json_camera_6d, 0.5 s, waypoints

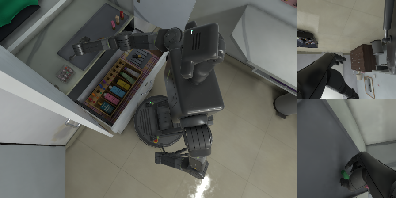R -438 -388 1214, 34 -2 94, -59 -78 19, 17, tips 15 25 124, 15 70 125, 6 43 74, -10 40 66, -21 39 60. L 292 379 1162, 90 -41 -16, -40 -62 -68, 96, tips 15 12 123, 21 -106 124, 4 -106 125, -13 -107 122, -28 -104 102. Base. Camera 1815, 7 -29 -95
{"right": {"position": [-0.438, -0.388, 1.214], "rotation": [-0.731, 0.623, 0.278, -0.593, -0.782, 0.192], "gripper": 0.017, "thumb": [0.015, 0.025, 0.124], "index": [0.015, 0.070, 0.125], "middle": [0.006, 0.043, 0.074], "ring": [-0.010, 0.040, 0.066], "little": [-0.021, 0.039, 0.060]}, "left": {"position": [0.292, 0.379, 1.162], "rotation": [-0.176, -0.671, 0.720, -0.401, -0.619, -0.675], "gripper": 0.096, "thumb": [0.015, 0.012, 0.123], "index": [0.021, -0.106, 0.124], "middle": [0.004, -0.106, 0.125], "ring": [-0.013, -0.107, 0.122], "little": [-0.028, -0.104, 0.102]}, "base": [0.000, 0.000, 0.000]}

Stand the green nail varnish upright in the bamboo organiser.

{"right": {"position": [-0.438, -0.388, 1.214], "rotation": [-0.731, 0.620, 0.285, -0.588, -0.784, 0.197], "gripper": 0.006, "thumb": [0.015, 0.033, 0.124], "index": [0.015, 0.062, 0.125], "middle": [0.006, 0.043, 0.073], "ring": [-0.010, 0.040, 0.065], "little": [-0.021, 0.039, 0.060]}, "left": {"position": [0.292, 0.380, 1.162], "rotation": [-0.175, -0.670, 0.721, -0.400, -0.621, -0.674], "gripper": 0.096, "thumb": [0.015, 0.012, 0.123], "index": [0.021, -0.106, 0.124], "middle": [0.004, -0.106, 0.125], "ring": [-0.013, -0.107, 0.122], "little": [-0.028, -0.104, 0.102]}, "base": [0.000, 0.000, -0.001]}
